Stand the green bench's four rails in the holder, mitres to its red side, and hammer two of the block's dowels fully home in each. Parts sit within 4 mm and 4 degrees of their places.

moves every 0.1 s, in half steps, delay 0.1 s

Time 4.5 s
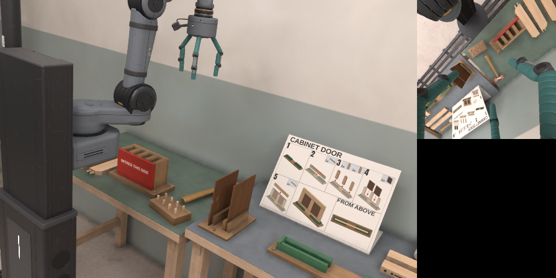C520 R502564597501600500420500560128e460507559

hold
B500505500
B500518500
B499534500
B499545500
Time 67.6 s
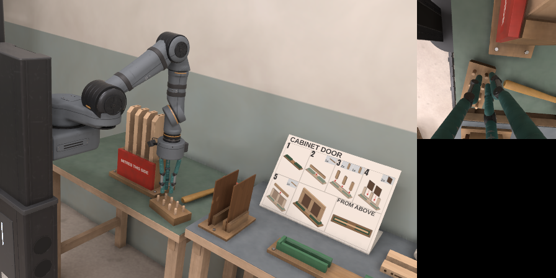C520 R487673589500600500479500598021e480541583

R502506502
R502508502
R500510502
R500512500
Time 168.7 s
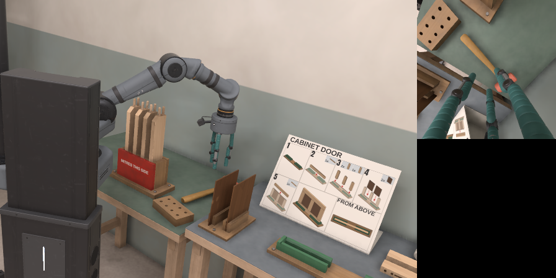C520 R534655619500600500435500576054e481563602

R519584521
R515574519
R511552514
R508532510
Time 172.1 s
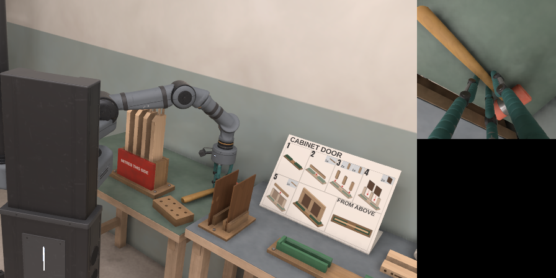C520 R539687625500600500435500576033e490586607

hold
hold
hold
R500490500
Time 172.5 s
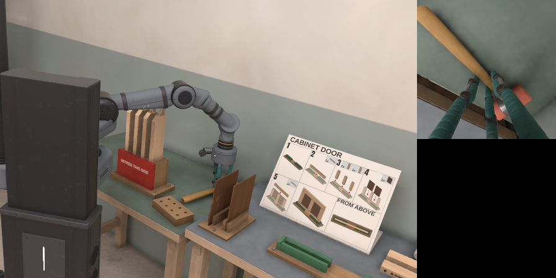C520 R539687625500600500435500576032e490586607

R500478500
R500456500
R498438500498500496500
R492416500494496490500
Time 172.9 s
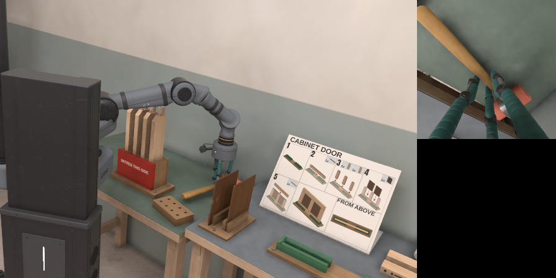C520 R539681625500600500435501576032e489583607

R480404501489494484500
R474398501487492479500
R472394499485490477500
R472392499483490475500
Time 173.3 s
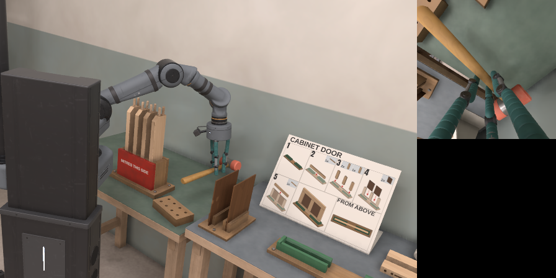C520 R534661625514599492432515572031e477568609

R472390499481490475500
R472390499481490475500
R472390499483490475500
R472390501483490475500
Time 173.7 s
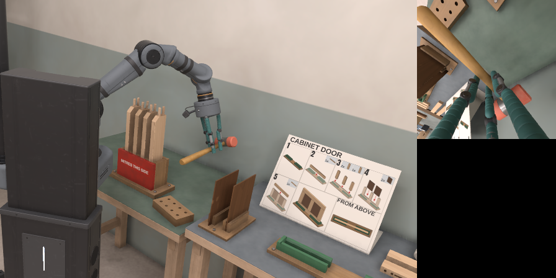C520 R528638625533592482432537563031e457554610

R470390501483490475500e420466497
R466394501483490475500
R460398500483490473500
R448402500483490473500
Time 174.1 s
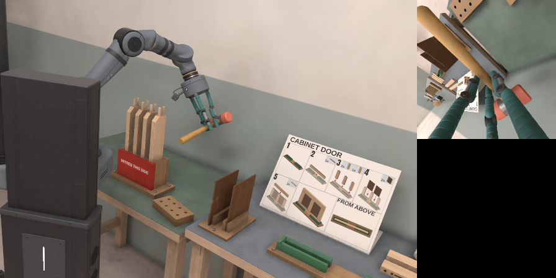C520 R521615625552582474436557552031e439545609

R438410502483490473500
R432418503481490473500
R430428503483490473500
R446448502487492480500
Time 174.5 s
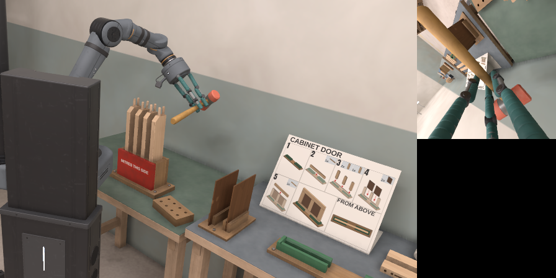C520 R507596625569565469446575539031e420539605

R466466501492496488500
R488484502496498494500
R498494502
hold
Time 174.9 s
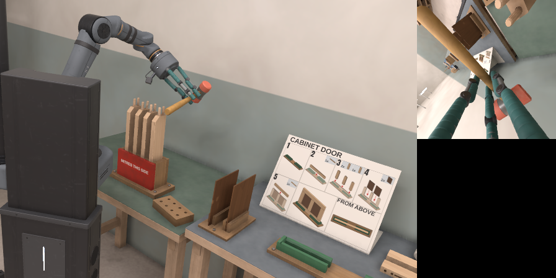C520 R501591625575558468451581533031e411537602

hold
hold
R494496500500500498500
R478494501498498494500
R456492502492498490500
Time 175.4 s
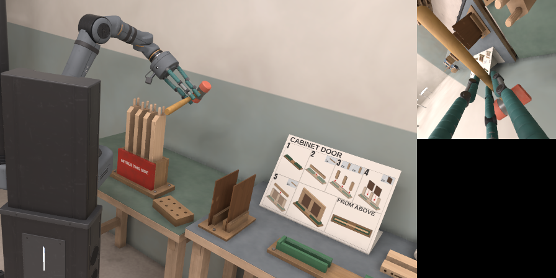C520 R500591625575558468451581533031e411537602

R432488503487496484500
R410478506483494479500e436508493
R388464505479492473500e426510493
R376454503479492469500e424510491
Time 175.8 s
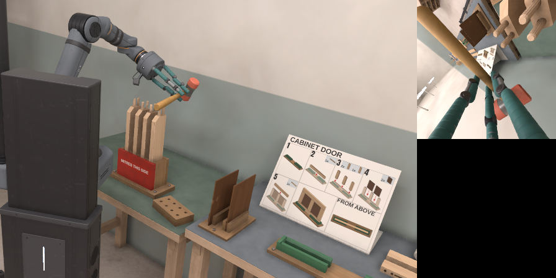C520 R487588626582546466460589523031e401537601

R376450507479490467500e426512495
R378450507479490467500e430512495
R382452505481486469500e431512489
R394458500485486473500e439510482
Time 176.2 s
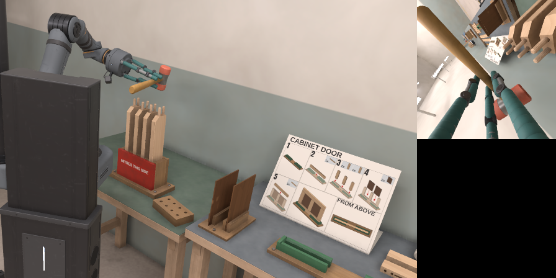C520 R460578628593519468481598506031e384539599

R416468497489488478500e453508484
R442478498491490484500e468504489
R470488499e482506493
Re494506498
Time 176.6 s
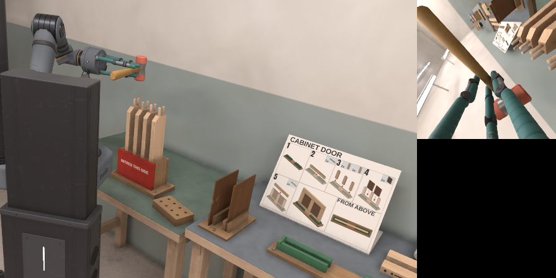C520 R441571628597501477498600495031e373540595

R500498500
R500500500500500498500
hold
hold
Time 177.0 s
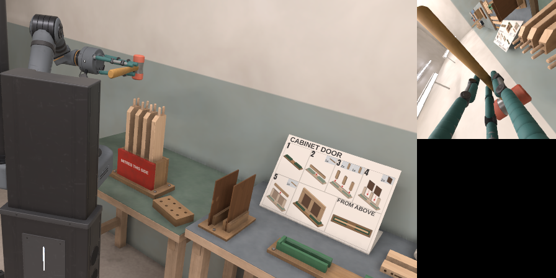C520 R440570628597500477499600495031e373541595

hold
hold
R500498500
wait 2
R496490510
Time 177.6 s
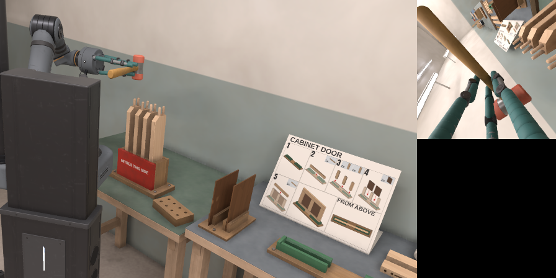C520 R440571628597500477499600495031e373541595

R495500514500504500500
R503586480500504498500
R516658443
R505544478
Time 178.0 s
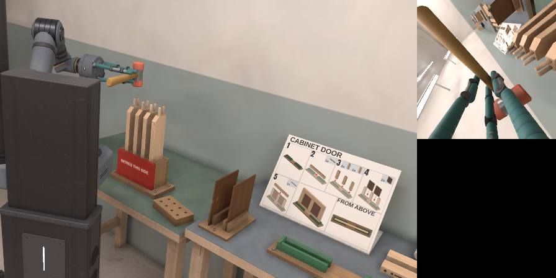C520 R440583626597498475501600495031e372544599

R487388537
R497456514
R514610455e499540520
R505552478e496526508
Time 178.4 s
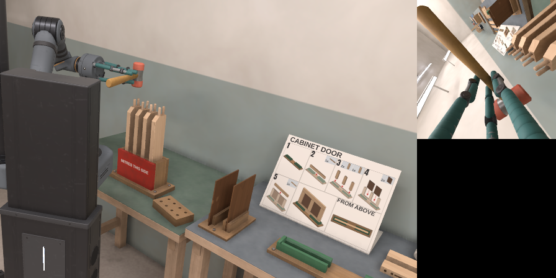C520 R440582626597500475499600496031e373543599

R486390539e501466476
R486364549
R497440518
hold
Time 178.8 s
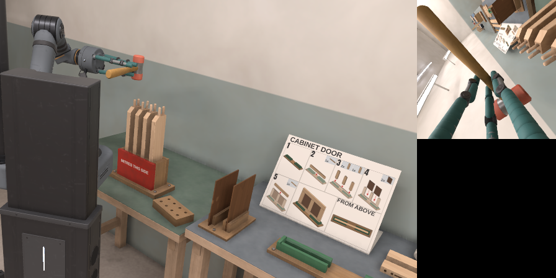C520 R439570630597501475497600495031e373542598

hold
hold
R502498498
hold
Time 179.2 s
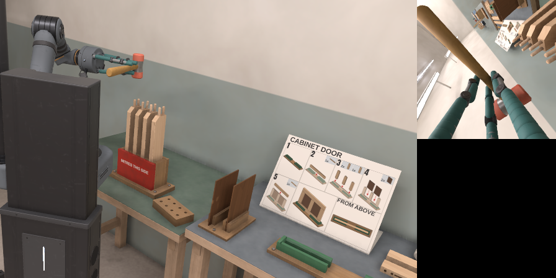C520 R439570630597499475500600494031e373542598

hold
R504496488502500502500
R507512474
R512600457500500500500
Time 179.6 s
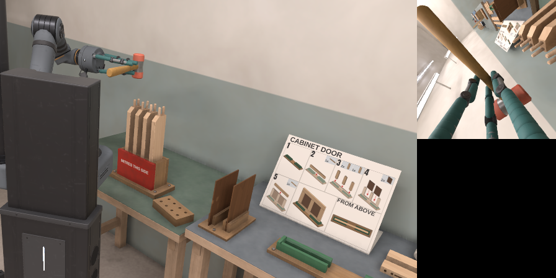C520 R439570629597500475499600495031e373541597

R512662453
R502534492498502500500
R491388526e504458462
R500476500
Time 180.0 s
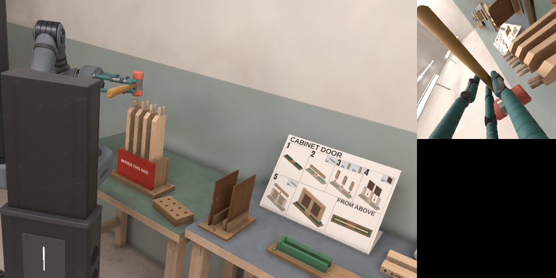C520 R440582625597499475499600494031e373546601

R509612466
R500524498
R487372537
R493372524
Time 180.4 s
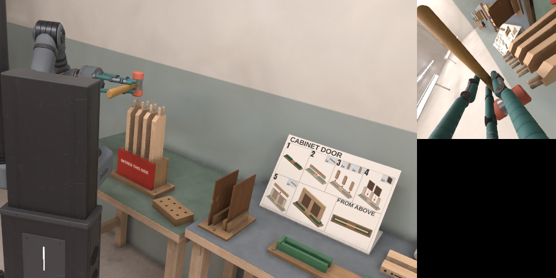C520 R440582625597499475499600494031e373546601

R500446504
hold
hold
hold
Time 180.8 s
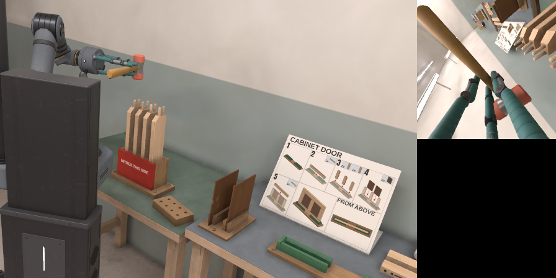C520 R440570627597500475499600494031e374540596

hold
hold
R505602478e493536524
R510672458e490568544
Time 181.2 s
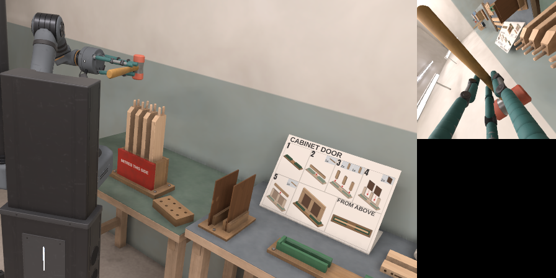C520 R440573627597500475499600496031e374540596

R502534488496500500500
R491384524
R500474502
R509614470
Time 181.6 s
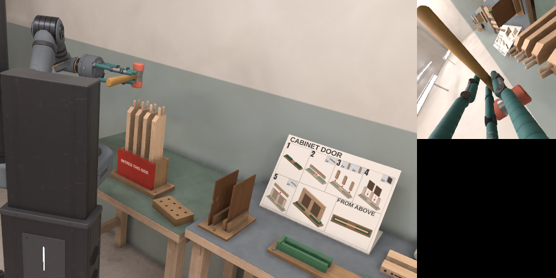C520 R440576626597502475496600495031e373542598

R500526496e498516512
R489386528e504458460
R500470500e501486480
R511610466e495548534
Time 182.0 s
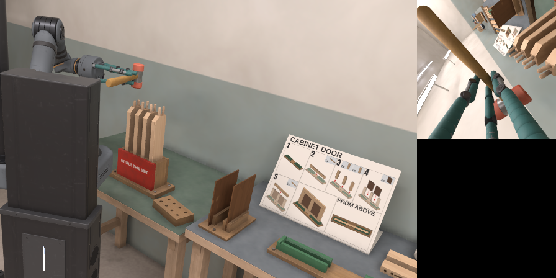C520 R440577626597502475496600495032e373542598

R502528494
R489370536
R493368526
R500446504
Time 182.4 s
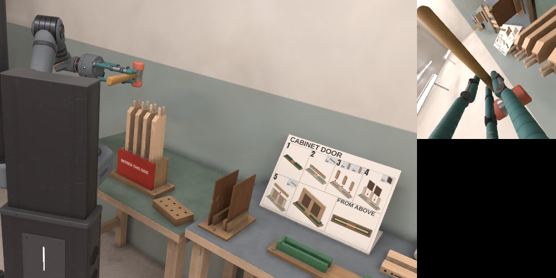C520 R440573627597502474496600494031e373542598

hold
hold
hold
R500498498502500500500
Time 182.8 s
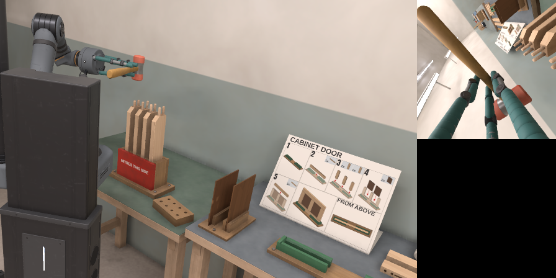C520 R440571627597500474499600493031e373540596

hold
hold
R507602476500498498500
R512674457500498496500e492568554
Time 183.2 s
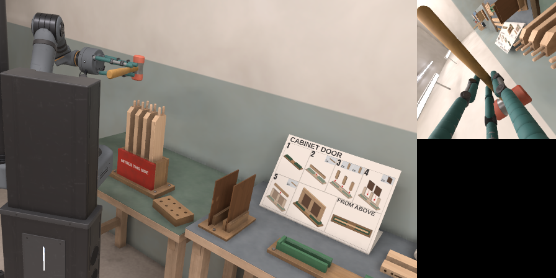C520 R440573627597500475499600495031e373540596

R502540490e496522512
R489384530e504452458
R500466504500502508500e503478484
R513618463e498548538
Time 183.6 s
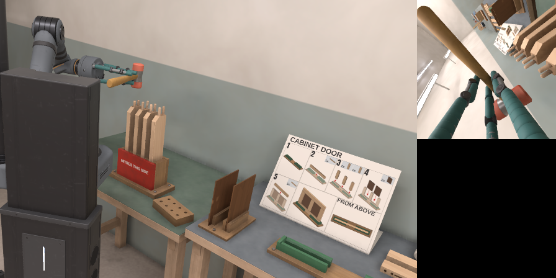C520 R440577627597501475498600495032e373543599

R504542490e499520518
R489384532e505454464
R498452506
R510614462
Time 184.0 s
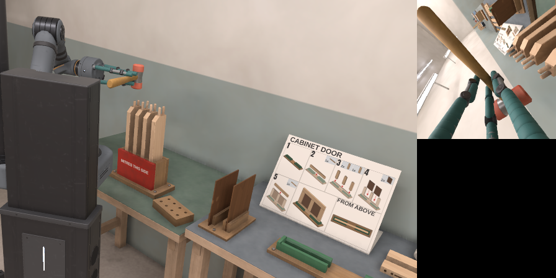C520 R440577627597501475498600494032e373543599

R503558486
R489384534
R491354532
R498432508
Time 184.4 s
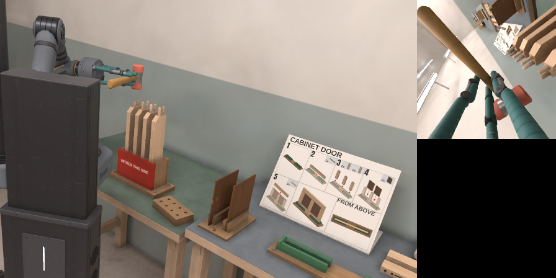C520 R440575627597501475498600493032e373542600

R500488504
hold
hold
hold
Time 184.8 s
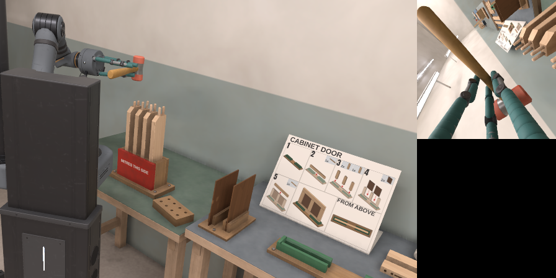C520 R440571628597498475500600493031e374540597

hold
hold
R498498512
R501514516500502498500e497520520
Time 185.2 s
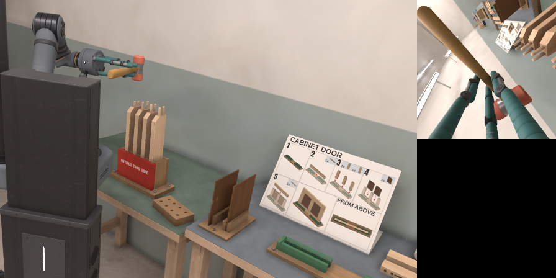C520 R440571628597499475500600493031e374540597

R505598482
R510672440
R503562470500498500500
R492388538
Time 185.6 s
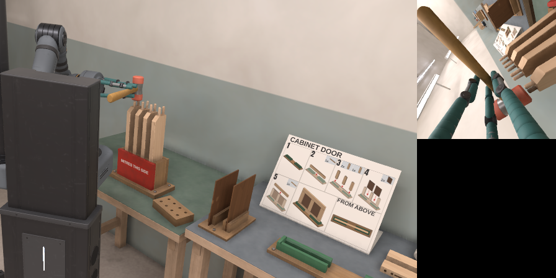C520 R441592623597494476505600494032e372549605

R497424528
R508592460e495540518
R504594460
R491432522
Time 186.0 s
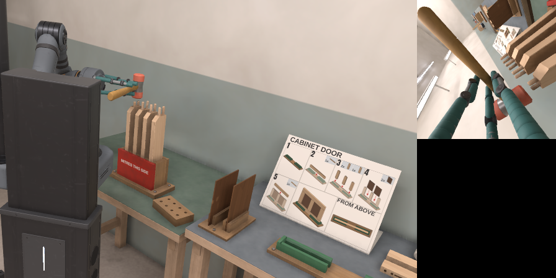C520 R441592623597496475503600494031e373547604

R494392540
R507536482
R508618450
R496490502e498504494
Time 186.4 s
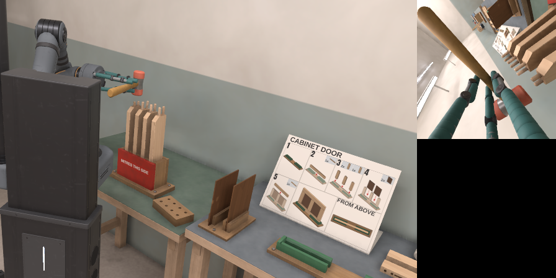C520 R441590623597497475501600494031e373545603

R490356554
R496370546
R501450516
hold
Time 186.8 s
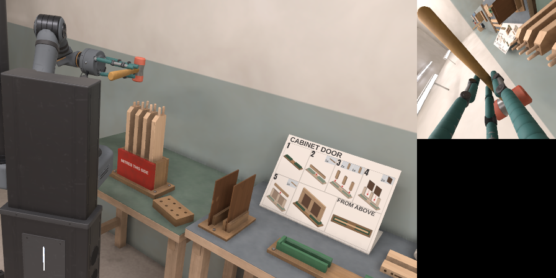C520 R440572630597500474498600494031e374541600

hold
hold
hold
hold
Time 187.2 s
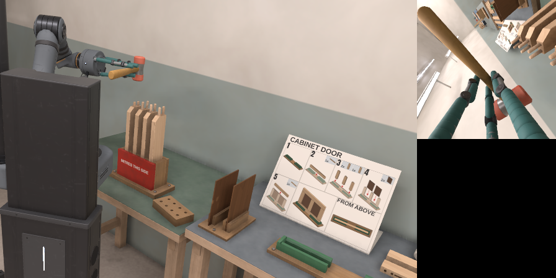C520 R440572630597498475501600493031e374542600

hold
R494496504
R492512502500500498500
R503590470
R517670431
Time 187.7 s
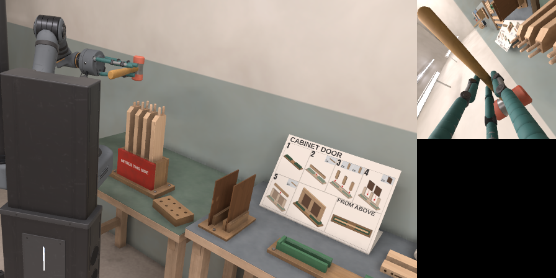C520 R439573631597498475501600493031e373542601

R508582462
R487410533e503464472
R481348563e504446462
R491408532
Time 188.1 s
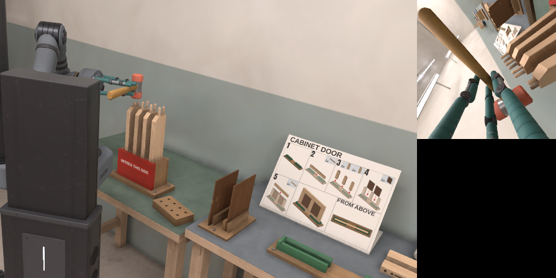C520 R439583628597497475501600492032e373545604

R498472508
hold
hold
hold
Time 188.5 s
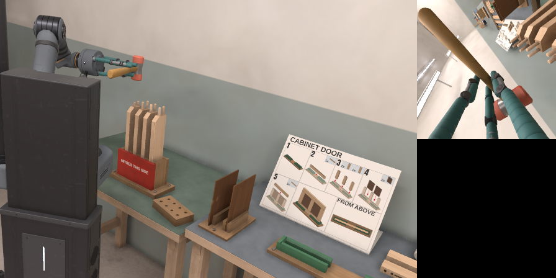C520 R438572632597497475501600493031e373542602

R498496506500506498500
R498508504502510496500
R511568474502502496500
R525632435500492498500
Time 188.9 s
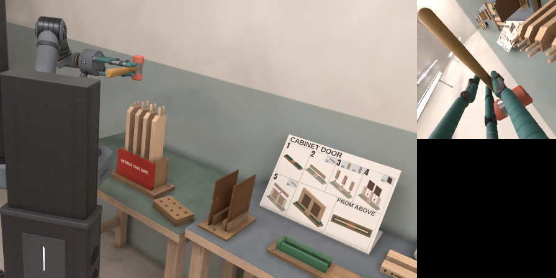C520 R438573632596496471502600493031e373544605

R521616433
R509556464
R494480510
R484422543494506506500e499474482
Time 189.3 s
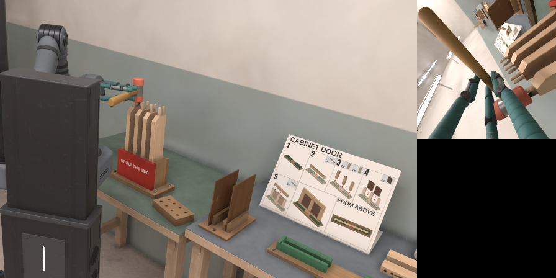C520 R442593622597494475505600496031e373550607

R480396551500508502500e502476488
R482406543502506498500e504482504
R498480508500498494500
R520584459500492494500
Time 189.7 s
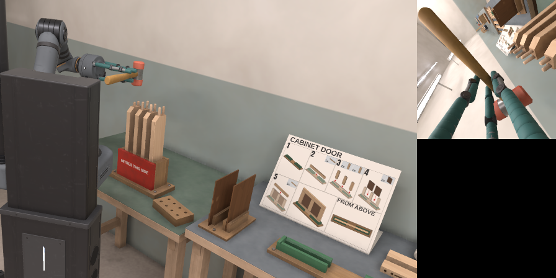C520 R438575631595498470500600493031e373544605

R525626431500490496500
R514580451
R500512490
R487446531498506504500
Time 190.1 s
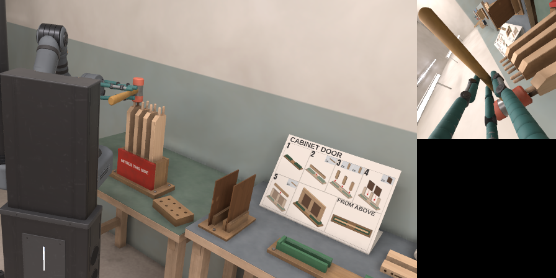C520 R442593622597494476505600495031e373549607

R482402551498508500500
R482398549502508498500
R487424537502504496500
R493458520
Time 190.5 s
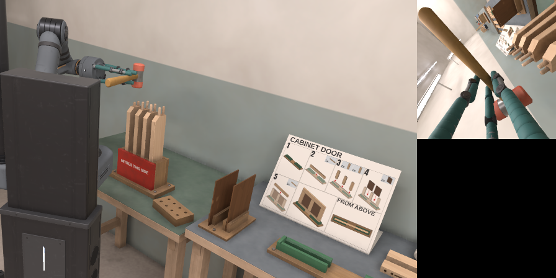C520 R438577631595498470500600493031e374544606

hold
hold
hold
hold
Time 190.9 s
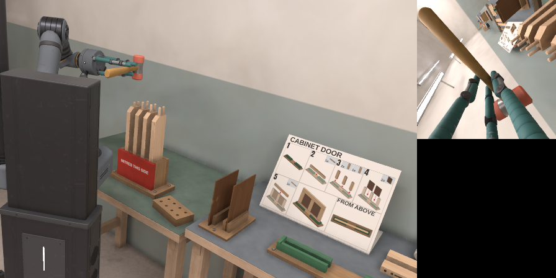C520 R438572633595496470502600493031e374543606

R513568463500496500500e494516492
R527640427498490500500e490538492
R521624429e494536502
R507556466500498506500
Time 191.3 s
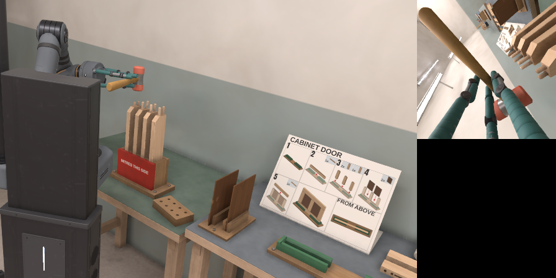C520 R441586626596493474505600492031e373548606

R494482510502504506500
R482424543494508506500
R476398553500508500500
R478408545502506496500
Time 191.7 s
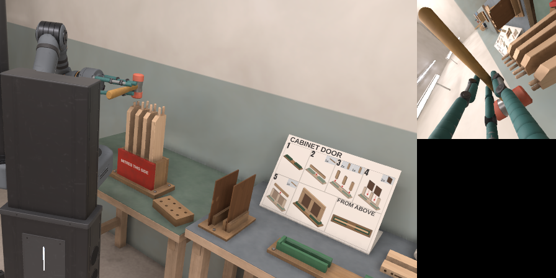C520 R440585626596497473501600492031e373546605

R487436531
R496472512500500496500
hold
hold
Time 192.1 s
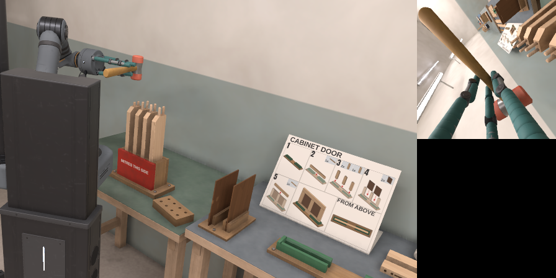C520 R437572633595497469501600493031e373543606

hold
R515566467500494498500
R529632433500490498500e494534498
R527624431500492500500
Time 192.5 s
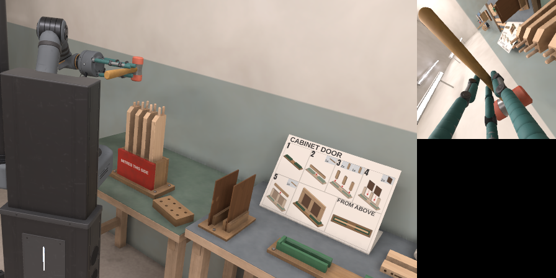C520 R438577631596495472503600493031e373544606

R511558464
R496486504502504506500
R482428539494508504500
R474398553500508500500
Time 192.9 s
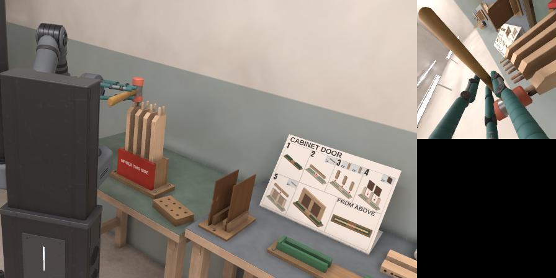C520 R441591623597495475503600493031e373548606

R476404547502506498500
R485432533
R495468514
hold
